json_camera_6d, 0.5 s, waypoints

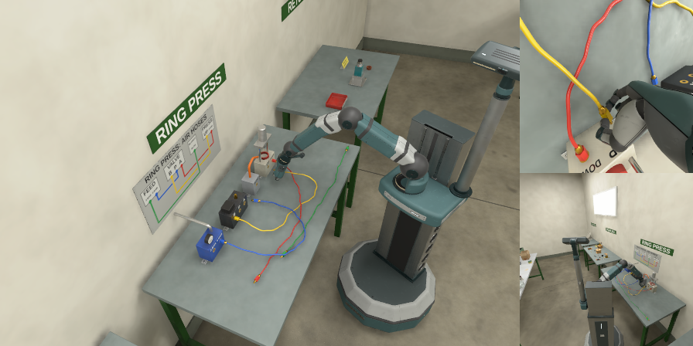R 88 -14 2051, -22 -5 97, -28 96 -1, 3, tips 16 34 106, 21 59 108, 6 45 62. Base. Camera 1473, -7 -72 -70
{"arm": {"position": [0.088, -0.014, 2.051], "rotation": [0.935, 0.276, 0.222, -0.280, 0.960, -0.013], "gripper": 0.003, "thumb": [0.016, 0.034, 0.106], "index": [0.021, 0.059, 0.108], "middle": [0.006, 0.045, 0.062]}, "base": [0.000, 0.000, 0.000]}

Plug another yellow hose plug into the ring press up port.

{"arm": {"position": [0.072, -0.024, 2.066], "rotation": [0.937, 0.270, 0.221, -0.275, 0.961, -0.006], "gripper": 0.000, "thumb": [0.018, 0.045, 0.101], "index": [0.021, 0.047, 0.099], "middle": [0.006, 0.045, 0.062]}, "base": [0.000, 0.000, 0.000]}
